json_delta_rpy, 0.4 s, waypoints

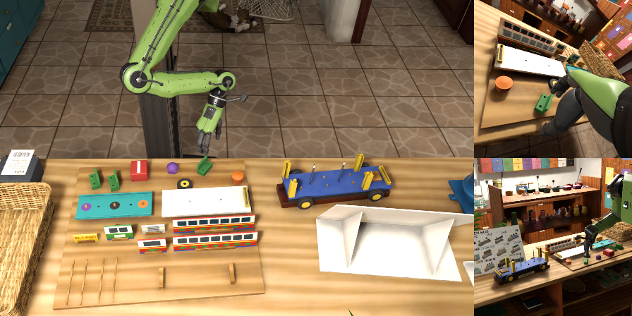R 141 -378 103, 1 -2 -100, -43 -90 1, 72, tips 15 4 125, 24 91 125, 6 90 125, -10 40 66. Base. Camera 255 -1482 1172, -1 70 -72, 100 6 4

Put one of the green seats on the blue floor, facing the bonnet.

{"arm": {"position": {"x": 1.9, "y": 0.0, "z": -0.3}, "rotation": {"roll": 0.0, "pitch": 0.2, "yaw": 0.0}, "thumb": {"thumb_x": 0.1, "thumb_y": -0.5, "thumb_z": 0.0}, "index": {"index_x": 0.0, "index_y": 0.3, "index_z": 0.0}, "middle": {"middle_x": -0.1, "middle_y": 0.1, "middle_z": -0.1}, "ring": {"ring_x": 0.0, "ring_y": 0.1, "ring_z": 0.0}}, "base": {"forward": -20.0, "left": 0.1, "turn_left": -0.6}}
